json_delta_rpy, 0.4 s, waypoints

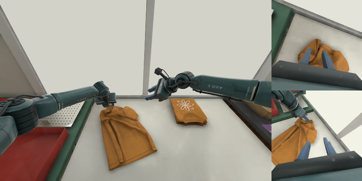R 619 -70 982, 44 60 -67, 90 -36 27, 45. L 682 166 852, 47 -1 -88, 9 -99 5, 36. Base. Head 0 35. Camera 117 0 1358, 82 0 -57, 0 -100 0

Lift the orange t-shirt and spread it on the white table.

{"right": {"position": {"x": 0.1, "y": 0.2, "z": 0.0}}, "left": {"position": {"x": 32.0, "y": 6.7, "z": -51.7}, "rotation": {"roll": 0.0, "pitch": -1.7, "yaw": 0.0}, "grip": 0.30}, "base": {"forward": 0.1, "left": 0.0, "turn_left": 0.0}}
